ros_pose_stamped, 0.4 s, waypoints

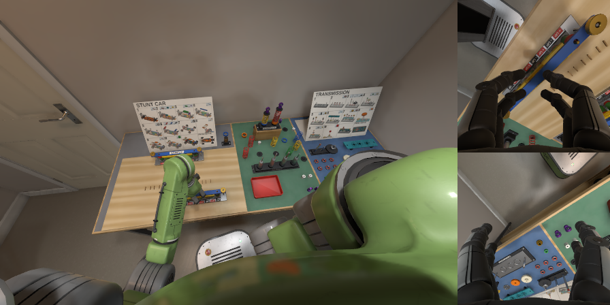R 111 -566 178, 0 0 -100, 68 73 0, 126, tips 18 -74 147, 18 74 147, -18 74 147, -18 -74 147. L 353 60 123, 0 -1 -100, 87 50 0, 27, tips 19 21 147, 18 -21 147, -18 -21 146, -18 20 146. Base. Camera 98 -22 799, 52 -16 -84, -29 -96 0
right_pose: {position: {x: 0.1114, y: -0.5658, z: 0.1777}, orientation: {x: 0.367, y: 0.930, z: 0.000, w: 0.000}}
right_gripper: {position: 0.1261}
right_thumb: {thumb_x: 0.0184, thumb_y: -0.0738, thumb_z: 0.1467}
right_index: {index_x: 0.0184, index_y: 0.0736, index_z: 0.1467}
right_middle: {middle_x: -0.0184, middle_y: 0.0736, middle_z: 0.1467}
right_ring: {ring_x: -0.0184, ring_y: -0.0737, ring_z: 0.1467}
left_pose: {position: {x: 0.3533, y: 0.0604, z: 0.1227}, orientation: {x: 0.502, y: 0.865, z: -0.002, w: 0.003}}
left_gripper: {position: 0.0266}
left_thumb: {thumb_x: 0.0185, thumb_y: 0.0213, thumb_z: 0.1466}
left_index: {index_x: 0.0184, index_y: -0.0213, index_z: 0.1467}
left_middle: {middle_x: -0.0184, middle_y: -0.0205, middle_z: 0.1465}
left_ring: {ring_x: -0.0184, ring_y: 0.0204, ring_z: 0.1464}
base: {forward: 0.0000, left: 0.0000, turn_left: 0.000}

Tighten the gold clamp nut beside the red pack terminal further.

right_pose: {position: {x: 0.1116, y: -0.5657, z: 0.1776}, orientation: {x: 0.366, y: 0.931, z: 0.001, w: 0.000}}
left_pose: {position: {x: 0.3593, y: 0.0918, z: 0.1223}, orientation: {x: 0.134, y: 0.991, z: 0.001, w: 0.000}}
left_gripper: {position: 0.0270}
left_thumb: {thumb_x: 0.0194, thumb_y: 0.0213, thumb_z: 0.1463}
left_index: {index_x: 0.0184, index_y: -0.0213, index_z: 0.1461}
left_middle: {middle_x: -0.0184, middle_y: -0.0206, middle_z: 0.1462}
left_ring: {ring_x: -0.0184, ring_y: 0.0210, ring_z: 0.1461}
base: {forward: 0.0000, left: 0.0006, turn_left: 0.000}
